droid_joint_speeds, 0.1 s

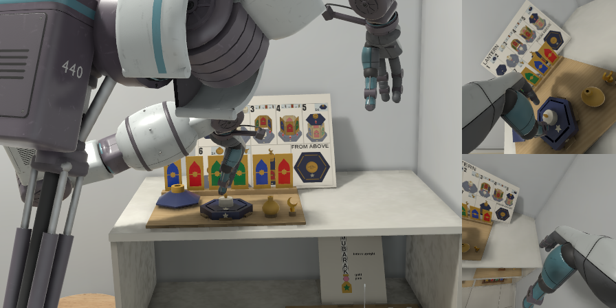R joints -10 135 24 124 72 -40 78, 664 -258 328, 0 0 -100, 100 0 0, 119, tips 21 -14 152, 30 130 154, 6 130 154. L joints 60 30 -49 112 7 -105 55, 699 155 88, -2 24 -97, -96 -28 -5, 29, tips 22 -24 153, 22 -93 155, 9 -54 93. Torso joints 487. Base. Camera -665 -644 513, 85 49 -21, 49 -87 -4

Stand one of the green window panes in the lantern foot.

[0.00, 0.00, 0.00, 0.00, 0.00, 0.00, 0.00, 0.00, 0.000, 0.000, 0.000, 0.000, 0.000, 0.000, 0.000, 0.000, 0.000, -0.12, -0.06, 0.24, 0.06, -0.10, 0.02, 0.42, 0.76, 0.000, 0.000, 0.000, 0.000, 0.000, 0.000, 0.000, 0.000, 0.000, 0.000, 0.000, 0.000, 0.00]
